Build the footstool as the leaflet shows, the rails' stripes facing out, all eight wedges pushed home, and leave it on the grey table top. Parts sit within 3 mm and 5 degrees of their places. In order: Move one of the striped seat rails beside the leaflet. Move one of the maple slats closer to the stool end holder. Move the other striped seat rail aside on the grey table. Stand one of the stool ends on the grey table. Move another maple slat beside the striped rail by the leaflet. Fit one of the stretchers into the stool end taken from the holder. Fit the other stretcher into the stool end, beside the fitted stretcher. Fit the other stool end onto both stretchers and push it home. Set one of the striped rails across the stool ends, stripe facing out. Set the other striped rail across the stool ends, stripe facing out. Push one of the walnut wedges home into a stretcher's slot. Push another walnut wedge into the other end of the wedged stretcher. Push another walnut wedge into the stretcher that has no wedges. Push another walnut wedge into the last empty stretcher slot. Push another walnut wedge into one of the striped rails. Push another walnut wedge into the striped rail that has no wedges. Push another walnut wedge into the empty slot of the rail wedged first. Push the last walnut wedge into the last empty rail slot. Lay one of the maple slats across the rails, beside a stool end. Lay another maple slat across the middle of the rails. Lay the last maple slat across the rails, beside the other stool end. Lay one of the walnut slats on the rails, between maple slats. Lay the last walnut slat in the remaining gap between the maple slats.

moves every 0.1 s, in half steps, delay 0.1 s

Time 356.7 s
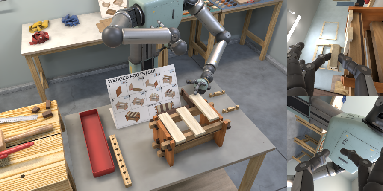C540 R525682589476527593443418510025t500478645i523602629m500520646r477602629e460642523 L564736524455485412495599486009t500514644i523423645m500487646r477418644e628717651

hold
hold
L502498502
R500498502 L502496502
hold
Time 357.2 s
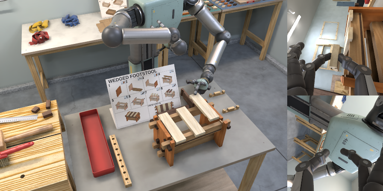C540 R525682589476527593443418509025t500478645i523602629m500520646r477602629e460642523 L564735524455485412495599486009t500514644i523423645m500487646r477418644e628717651

hold
hold
L507520491498500498500
L515538479496500501500
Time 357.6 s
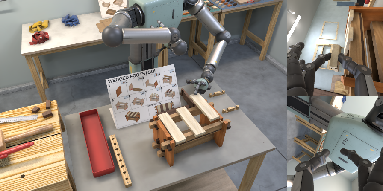C540 R525682589476527593443418510025t500478645i523602629m500520646r477602629e460642524 L564736523455485412495599485009t500514644i523423645m500487646r477418644e628717651

L513536480
L510520486
L507512495500498498500
L506506501500496498500
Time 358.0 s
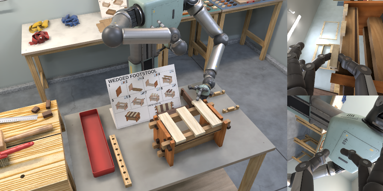C540 R525682589476527593443418509025t500478645i523602629m500520646r477602629e460642523 L567743519455484412496599484009t500514644i523423645m500487646r477418644e623720648

L507502505500496500500
L507500505
L505498503498498500500
hold
